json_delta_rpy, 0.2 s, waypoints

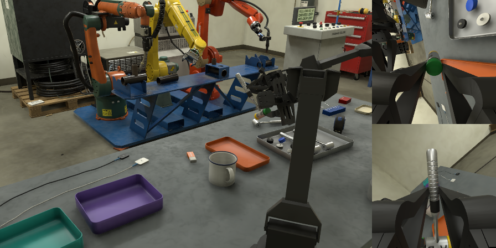R 497 -1 224, 29 95 -10, 76 -29 -58, 15. L 408 10 164, 75 -25 -61, -54 30 -79, 24. Camera -165 997 582, 64 -66 -39, -72 -70 1

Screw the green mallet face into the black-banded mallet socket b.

{"right": {"position": {"x": -0.1, "y": 0.0, "z": -0.3}, "grip": 0.08}, "left": {"position": {"x": 1.4, "y": 0.9, "z": -0.3}, "rotation": {"roll": 17.1, "pitch": -3.3, "yaw": -14.2}, "grip": 0.21}}
